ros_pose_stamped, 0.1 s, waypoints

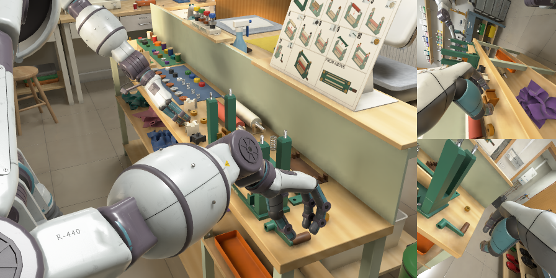R 495 -429 94, 16 -17 -97, 99 7 15, 25, tips 21 35 153, 30 80 155, 5 80 154. L 497 340 28, 65 -6 -76, 6 100 -3, 38, tips 22 -31 153, 30 -88 154, 6 -90 154. Base. Camera 77 -1002 672, 32 82 -47, 92 -38 -4
right_pose: {position: {x: 0.4952, y: -0.4294, z: 0.0937}, orientation: {x: 0.681, y: 0.723, z: -0.006, w: 0.118}}
right_gripper: {position: 0.0247}
right_thumb: {thumb_x: 0.0214, thumb_y: 0.0353, thumb_z: 0.1531}
right_index: {index_x: 0.0297, index_y: 0.0803, index_z: 0.1546}
right_middle: {middle_x: 0.0055, middle_y: 0.0804, middle_z: 0.1543}
left_pose: {position: {x: 0.4972, y: 0.3399, z: 0.0277}, orientation: {x: 0.021, y: 0.938, z: -0.025, w: 0.345}}
left_gripper: {position: 0.0382}
left_thumb: {thumb_x: 0.0218, thumb_y: -0.0306, thumb_z: 0.1526}
left_index: {index_x: 0.0300, index_y: -0.0884, index_z: 0.1540}
left_middle: {middle_x: 0.0057, middle_y: -0.0900, middle_z: 0.1541}
base: {forward: 0.0000, left: 0.0000, turn_left: 0.000}

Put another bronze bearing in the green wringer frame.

right_pose: {position: {x: 0.4948, y: -0.4295, z: 0.0936}, orientation: {x: 0.682, y: 0.722, z: -0.006, w: 0.116}}
right_gripper: {position: 0.0250}
right_thumb: {thumb_x: 0.0221, thumb_y: 0.0348, thumb_z: 0.1535}
right_index: {index_x: 0.0301, index_y: 0.0803, index_z: 0.1539}
left_pose: {position: {x: 0.4973, y: 0.3402, z: 0.0203}, orientation: {x: 0.022, y: 0.938, z: -0.025, w: 0.345}}
left_gripper: {position: 0.0384}
left_thumb: {thumb_x: 0.0215, thumb_y: -0.0299, thumb_z: 0.1529}
left_index: {index_x: 0.0300, index_y: -0.0871, index_z: 0.1543}
left_middle: {middle_x: 0.0056, middle_y: -0.0876, middle_z: 0.1541}
base: {forward: -0.0005, left: 0.0001, turn_left: 0.000}
